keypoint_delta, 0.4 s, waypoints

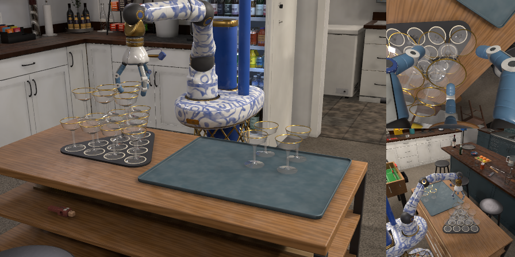R -201 376 1610, -2 100 0, -51 -1 -86, 90, tips 0 -53 146, 46 26 146, -45 26 146. Base. Camera 633, -1 31 95, 100 2 0

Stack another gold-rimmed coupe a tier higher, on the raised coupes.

R648502469509503493485496498t500499500i501500500m500500500 B500500500
